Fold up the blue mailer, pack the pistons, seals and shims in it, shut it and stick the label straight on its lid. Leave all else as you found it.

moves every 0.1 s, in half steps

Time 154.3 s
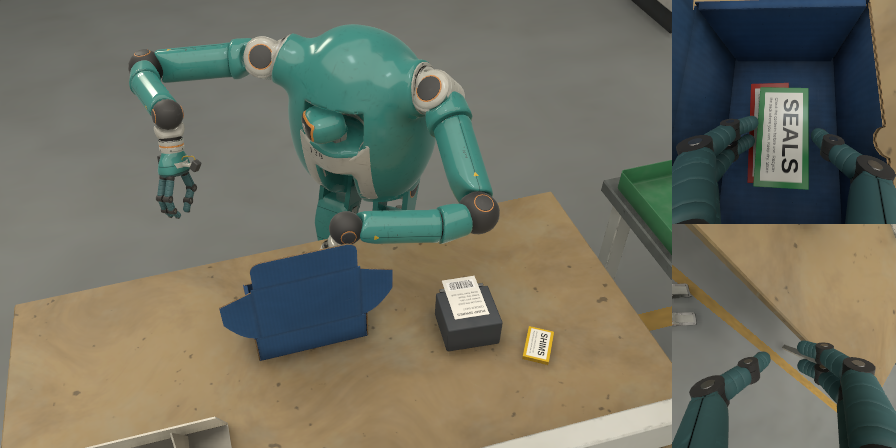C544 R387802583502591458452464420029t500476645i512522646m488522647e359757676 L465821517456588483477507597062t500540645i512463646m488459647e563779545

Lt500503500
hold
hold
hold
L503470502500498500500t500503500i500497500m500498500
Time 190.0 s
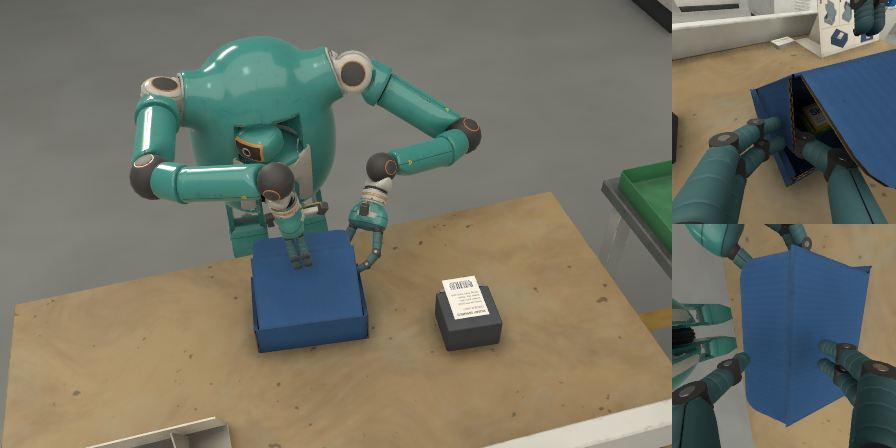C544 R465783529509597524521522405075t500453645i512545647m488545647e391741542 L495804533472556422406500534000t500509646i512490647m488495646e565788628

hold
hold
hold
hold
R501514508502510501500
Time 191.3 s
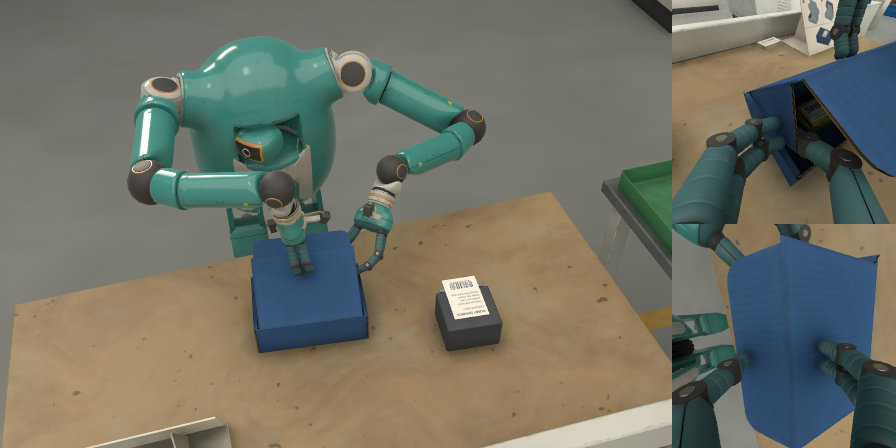C544 R466789531511596524512522403076t500453645i512545647m488547646e389744542 L496804533462555426411500546006t500513647i512487647m488494646e568784630

L503500517491510506500t500504499i500494500m500492500
L503502527491520506500t500513498i500484499m500483500
R500504503502500501500m500497501 L505502535492528504500t500518498i500481499m500482501
L507504539496532502500t500513499i500490500m500486501
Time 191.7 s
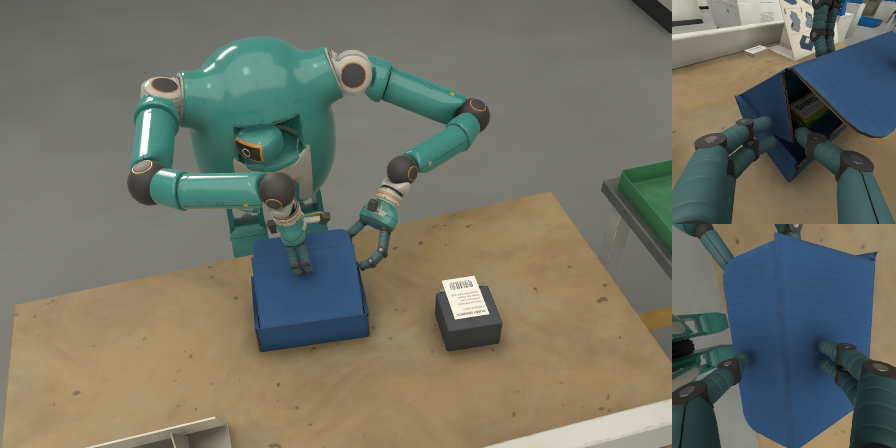C544 R465790531511596524512523403076t500453645i512545647m488547647e389745542 L496804538450549428418500557029t500524645i512476646m488481646e572779638

L510504538500534500500t500504500i500498500
L520500531504530498500
L530496523505526496500e507466517
Rm500497500 L534494521506526495500e502498518
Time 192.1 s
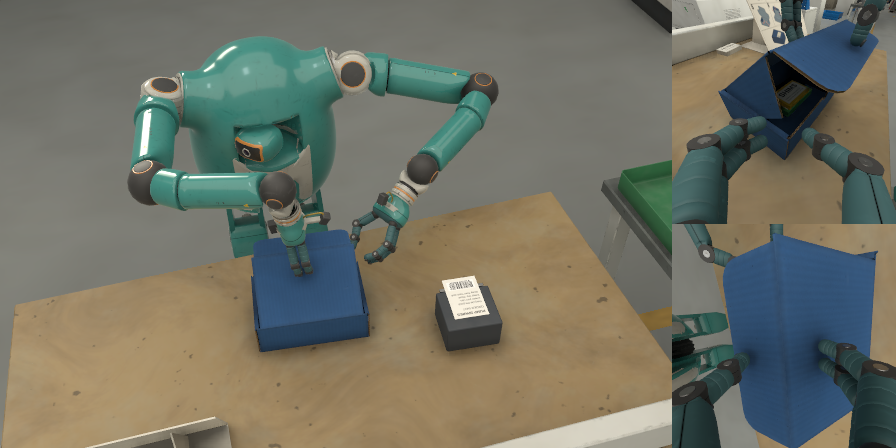C544 R465790531511596524512523403076t500453645i512545647m488547647e390745542 L499804545438551440430500572038t500529645i512473646m488474647e576765642

Rm500496500 L542492520509528491500e502500514
L551486514510526490500
L549476486512514496500
Rm500496500 L542468451514502505500
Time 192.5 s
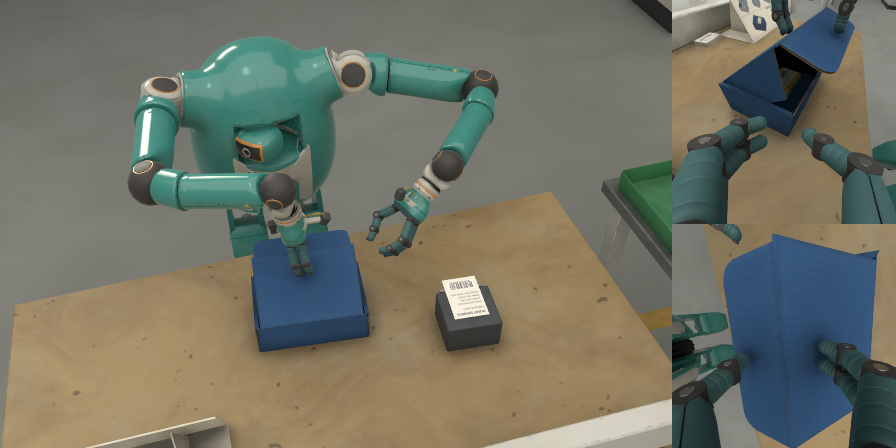C544 R465790531511596524512523403075t500453645i512545647m488546647e390745542 L511801547432558456444498583037t500528645i512473646m488474647e576764643

L521464417518494510500
L500466395521492512500
Rm500496499 L480476386524494514500
L469488383527494514500
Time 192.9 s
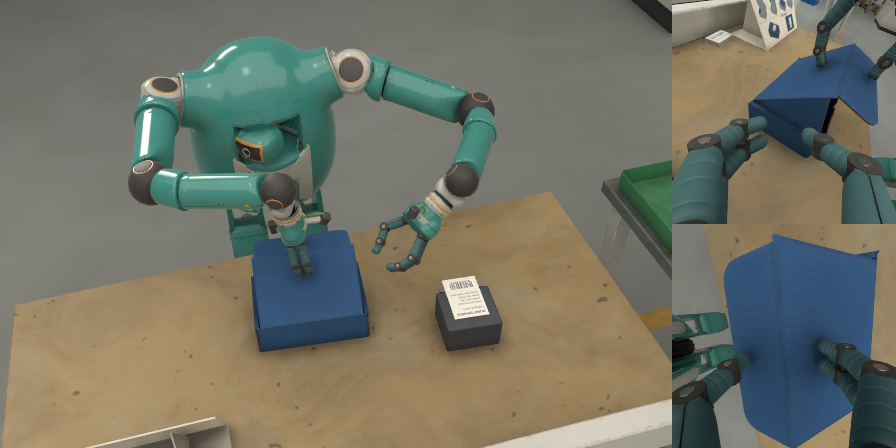C544 R465790531511596524512523403075t500453645i512545647m488546647e390745542 L512794526428558462442480579037t500528645i512473646m488474647e570769621

L460502387531494512500
L455510390532494510500
Rm500497500 L444518402536488511500
L435524415541482511500
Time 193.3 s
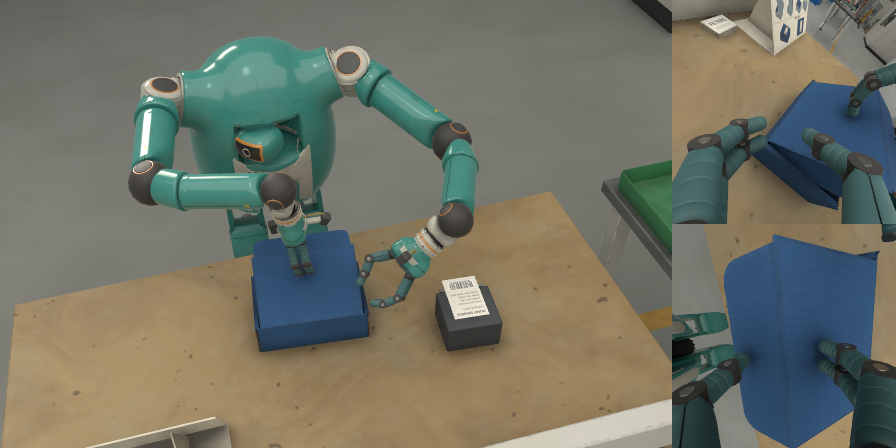C544 R466790531511596524512523403075t500453645i512545647m488545646e390745542 L501795503424559473442456568037t500528645i512473646m488474647e551768593

L432532448539474510500e434492441
Rm500498501 L434536483535468505500
L449538503525474503500
L462536505513484502500
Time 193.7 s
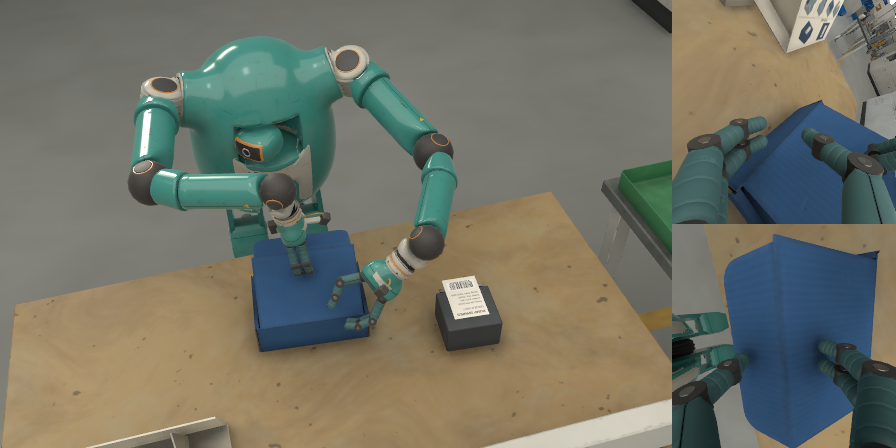C544 R465790531511596524512523403075t500453645i512545647m488545646e390745542 L488801497425561475435439545037t500528645i512473646m488474647e542769586

L473532503506492502500
L482528502503496500500
L489518502
hold
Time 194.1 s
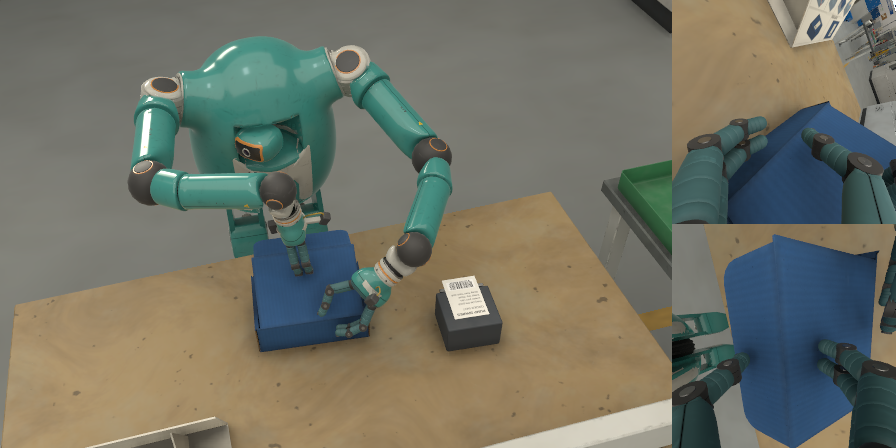C544 R465790531511596524512523403075t500453645i512545647m488545647e390745542 L483808497426562473433436538037t500528645i512473646m488474647e541772586

hold
R503508507496498499500 L503500509500498500500
R505512513488498499500m500499500 L505500518
R505514513481498496500t500503500i500497500m500497500 L504500515
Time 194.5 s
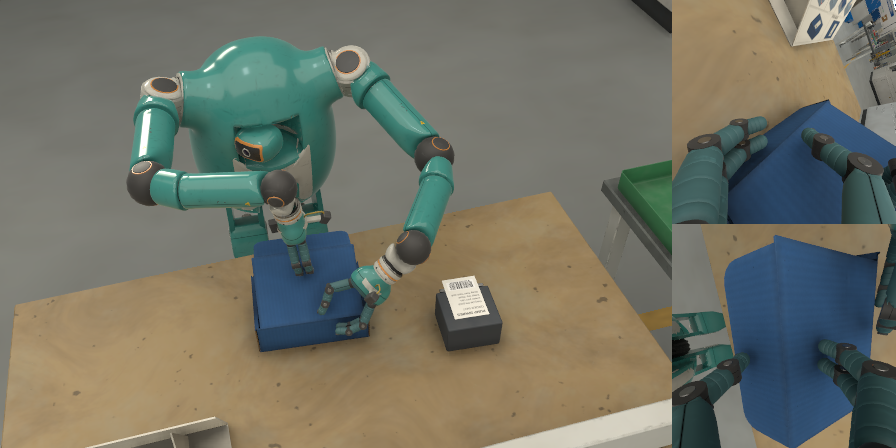C544 R466791532511597520513519403075t500453645i512545647m488546647e389745542 L483808499426562473433436537037t500528645i512473646m488474647e543772588

R501512508476498496500t500507500i500494500m500494500 L501500506
R500514503473500496500t500513499i500490499m500488499
R500514500472500495500t500510499m500490499
R500512500472500495500t500506500i500496500m500492500
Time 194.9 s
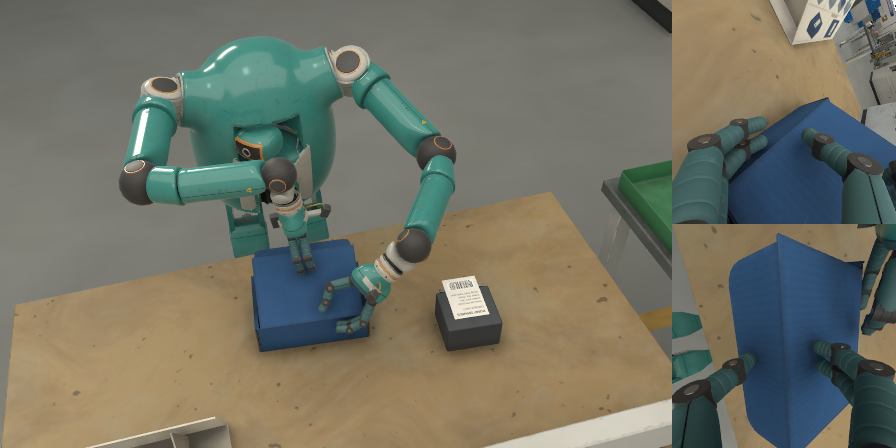C544 R466794533514599500514498401062t500461645i512538646m488542646e385744541 L483808500426562473433436538037t500528645i512473646m488474647e544772588

R500512497472500495500t500505500i500496500m500492500
R501512496471500497500i500496500m500493500
R499512494471500497500t500505500i500496500m500494500
R500510493469500495500t500506500i500496500m500495500
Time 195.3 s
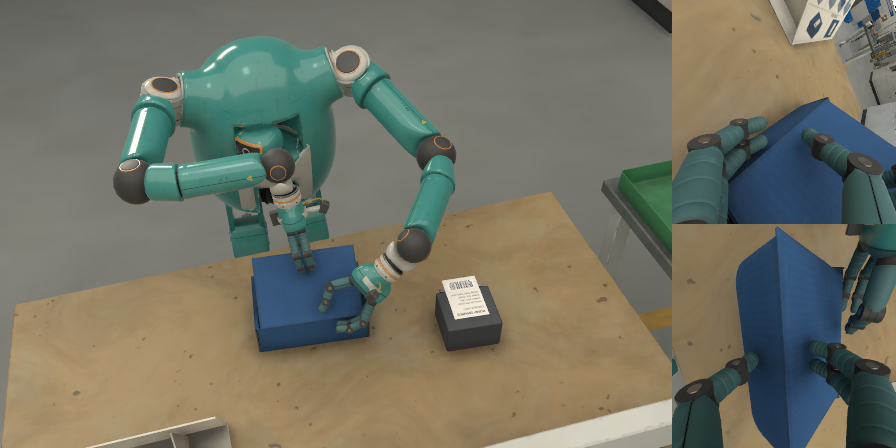C544 R466796532517596479513476404054t500464645i512534646m488535646e382743541 L483808500426562473433436538037t500528645i512473646m488474647e544772588

R500510493469500495500t500506499i500496500m500496500
R501510491468500497500m500496500e500492500
R501508491469500495500
R500506493481500496500t500502500
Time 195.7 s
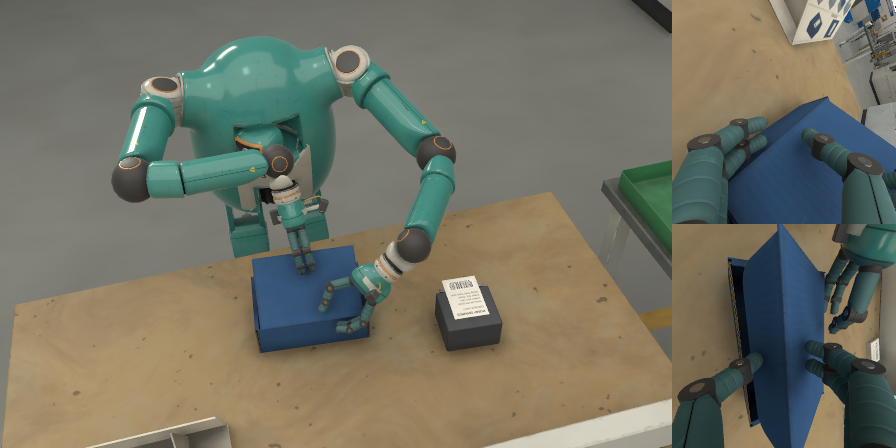C544 R467797530520588457512454412045t500469644i512530646m488531646e382742541 L483808500426562473433436538038t500528645i512473646m488473647e544772588

hold
hold
Rt500499502i500500501
hold
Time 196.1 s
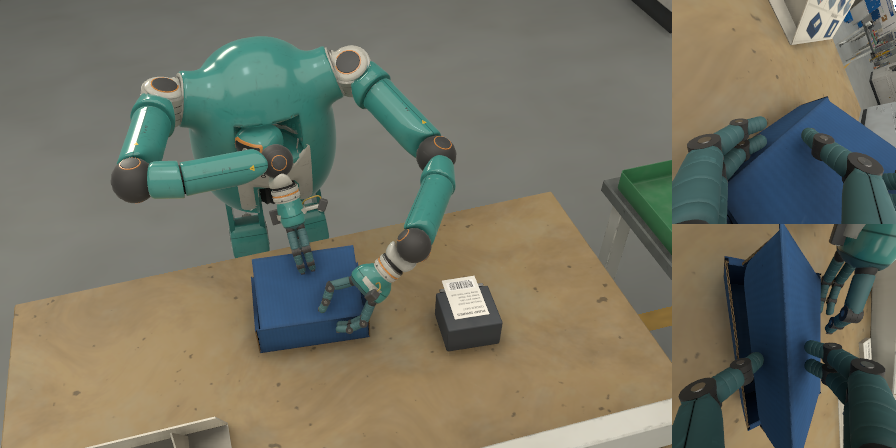C544 R467797530521587455512452413045t500468645i512530647m488530646e381743541 L483808500426562473433436538038t500528645i512473646m488473647e544772588

hold
L500502500m500501499
Rt500500501
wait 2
R503512500t500503499i500497499m500499500
R504524505497500500500t500507498i500495499m500496499
R503528507490500500500
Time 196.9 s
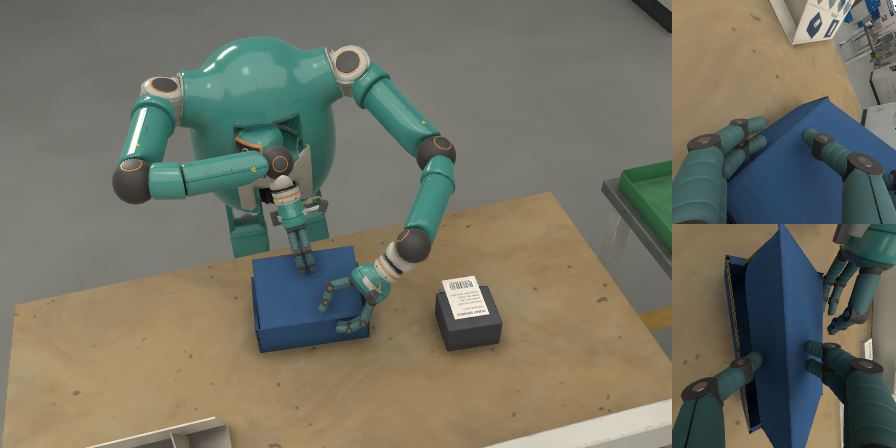C544 R467799531521587455512452413045t500468646i512529647m488531646e382744541 L483808500426562473433436538038t500528645i512473646m488473646e544772588

R501526508484500499500
R501526508482500497500m500496500
R500526507487500498500 Lm500501500
R501522506491500499500
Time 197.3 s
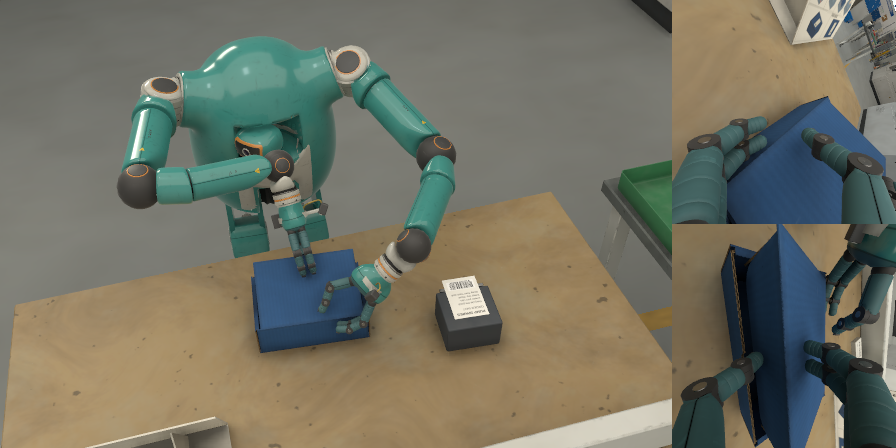C544 R467804533522580444511441420044t500469645i512529646m488530646e384747541 L483808500426562473433436538038t500528645i512473646m488473646e544772588

R501520506500500500500t500504500i500497500m500497500
R501512506525500506500t500501500i500499500m500499500
R499504504550500508500t500499500i500501500m500501500e487490501 Lm500501501
R501504506555500509500t500496500i500502500m500501500
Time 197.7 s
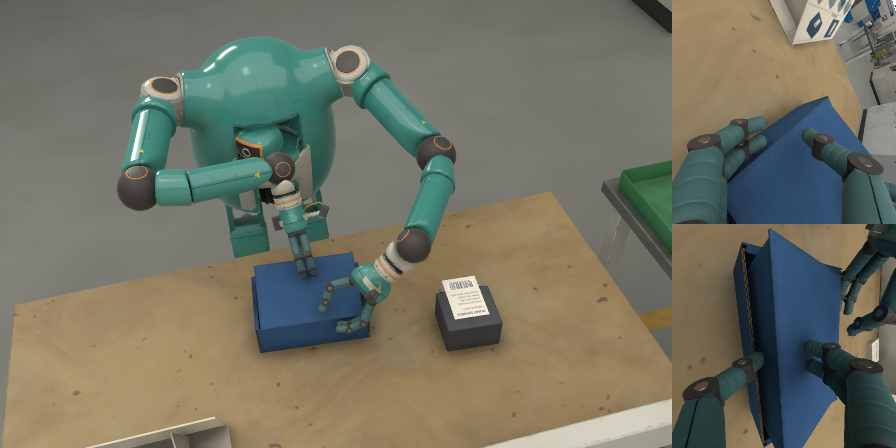C544 R466806535520588457513455412045t500469645i512530647m488532646e383747541 L483808500426562473433436538038t500528645i512473646m488473646e544772588

R500510507549500507500
R500516507543500505500i500501500
R500518503538500505500t500499500m500497500
R500518500538500505500t500501500m500495500
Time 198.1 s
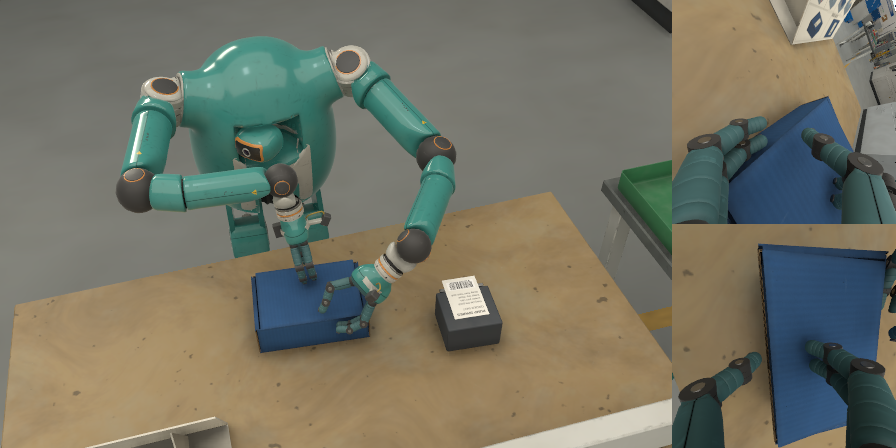C544 R466809536516598487514484402050t500467645i512531647m488536646e383750541 L483808500426562473433436538038t500528645i512473646m488474647e544772588

R500516500538500505500m500495499
R500516500533500506500m500494499 Lm500500499
R500516500525500506500
R500518503518500503500m500494501
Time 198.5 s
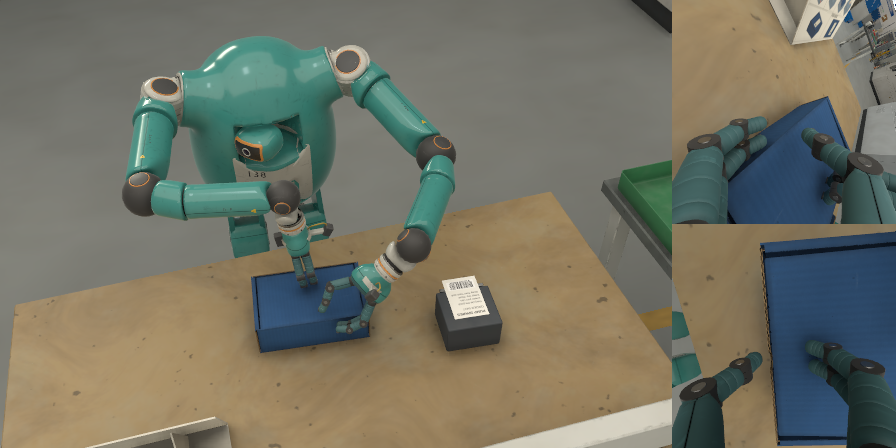C544 R467809536513599507514505401048t500467645i512531647m488535644e385752541 L483808500426562473433436538038t500528645i512473646m488473647e544772588

Rm500493502
hold
hold
R497496505506500499500t500505500i500495500m500496502 L511474498496500495500t500499500
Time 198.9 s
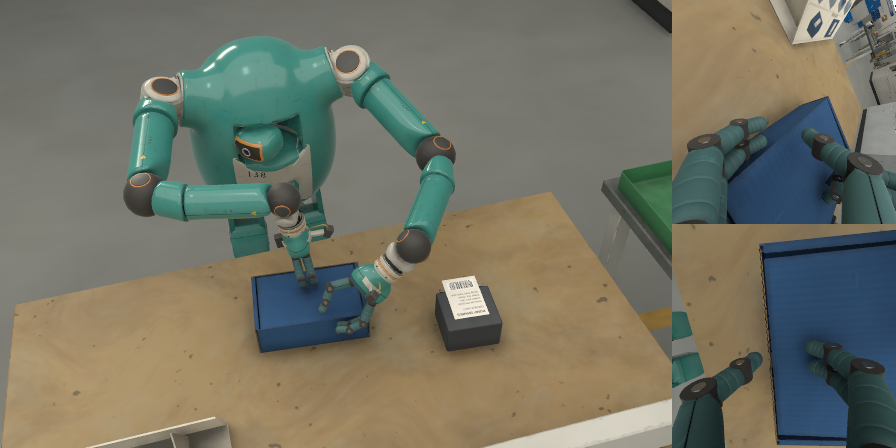C544 R467809536512599508514507401048t500468645i512531647m488534645e385753541 L483808500426562473433437538038t500528645i512473646m488474646e544772588

R490470500504500498500 L526452501490504486500t500494498i500504499m500504499
R474450474497502491500t500505500i500495500m500496501 L548440522479508471500t500486496i500510498m500510498
R457442450493502483500t500505500i500495500m500496501 L564450545469514457500t500479493i500516496m500516496
R441456434490500479500t500505500i500495500m500496500 L574474561467516450500t500501502i500501501m500500501e574444569
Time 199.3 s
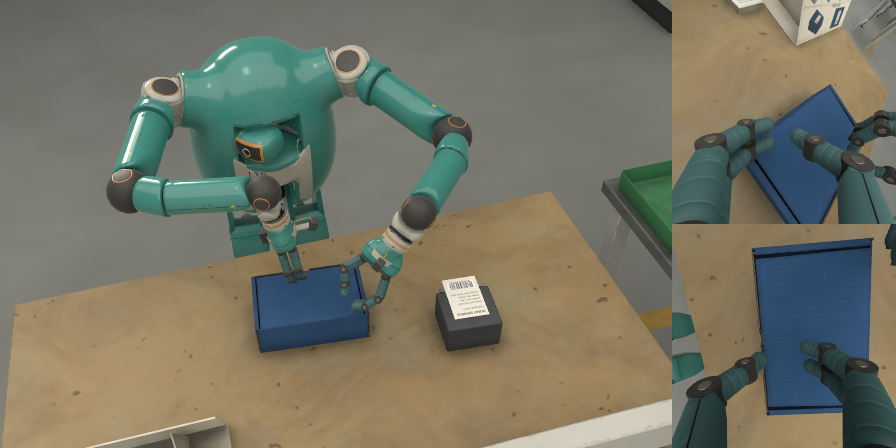C544 R460799529521598505513502401036t500474645i512525647m488529647e377749541 L495797506441573465423463552011t500512641i512484644m488484644e553763594

R436466424489500478500t500505500i500495500m500495500 L577496571463516448500m500496502e575450581
R443474428488498479500t500505500i500495500m500495500 L578508574462516449500
R455480439488498482500t500505500i500495500m500495500e439498514 L578510577462516449500
R466486452488498486500t500505500i500495500m500495500 L579506575459514450500
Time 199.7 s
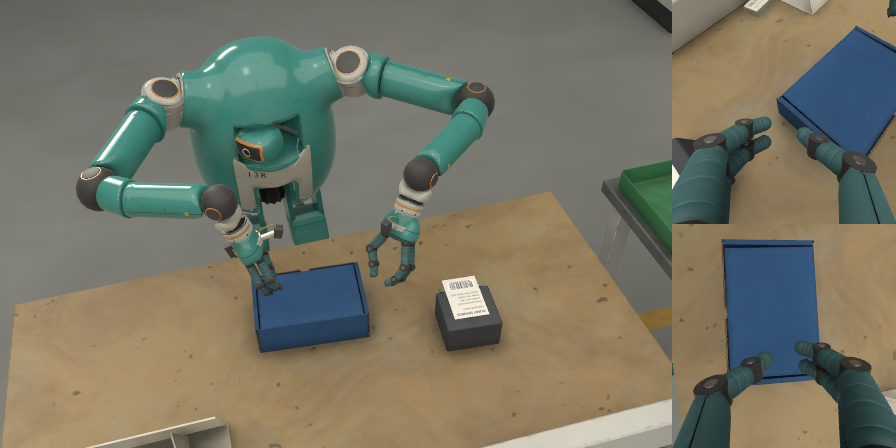C544 R449794514535593496514491401024t500480645i512519647m488523647e361749544 L513798522467579448424511564028t500523646i512478646m488478646e568753614

R475492463490500490500t500505500i500495500m500495500 L579504572458514451500
R487500481495500494500t500505500i500495500m500495500 L578506567461514451500
R496500492t500505500i500495500m500495500 L579500562461514448500
Rt500505500i500495500m500495500 L577498554465514446500
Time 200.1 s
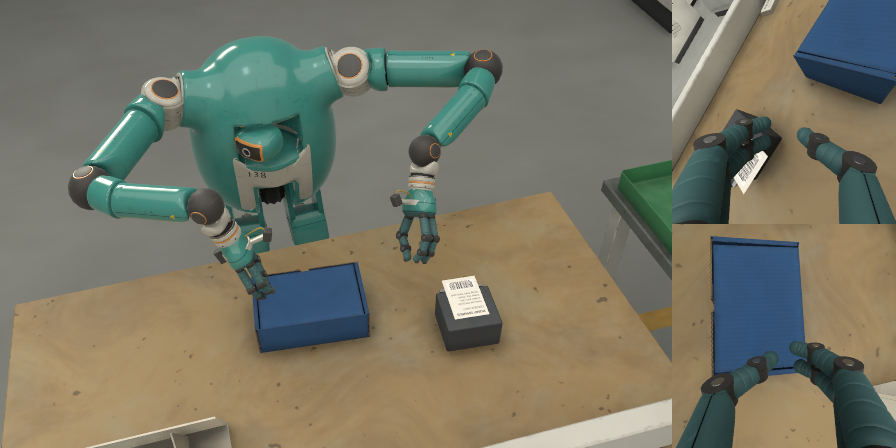C544 R446793510539592493514486402012t500486645i512513647m488517647e356749545 L530799536489568428444556561028t500523646i512478646m488478646e576746637

Rt500505500i500495500m500495500 L574496547466512444500
Rt500505500i500495500m500495500 L571494538468512444500
Rt500505500i500495500m500495500 L566492531473510444500
Rt500505500i500495500m500495500 L558492526477508450500
